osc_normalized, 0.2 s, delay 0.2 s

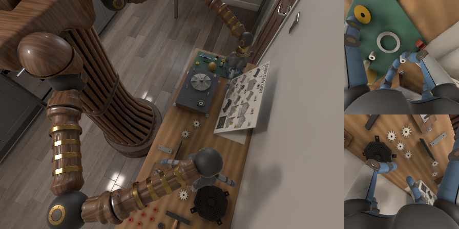R 632 -436 1136, 0 0 -100, 10 99 0, 44, tips 0 -32 179, 146 0 157, 0 32 179, -146 0 157. L 770 293 907, -1 -10 -99, 99 -13 0, 10, tips 0 15 178, 127 0 171, 0 -15 178, -130 0 170. Base. Camera 558 -538 1938, -11 39 -91, 98 22 -2

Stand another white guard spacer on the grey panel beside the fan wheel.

[0.000, 0.000, 0.000, 0.000, 0.000, 0.000, 0.55, 0.000, 0.000, 0.000, 0.000, 0.000, 0.000, 0.000, 0.000, 0.000, 0.000, 0.000, 0.000, -0.102, -0.022, 0.225, 0.000, 0.000, 0.000, 1.00, 0.000, 0.000, 0.000, 0.000, 0.000, 0.000, -0.003, 0.006, 0.002, 0.010, 0.000, 0.005, 0.000, 0.000, 0.000]
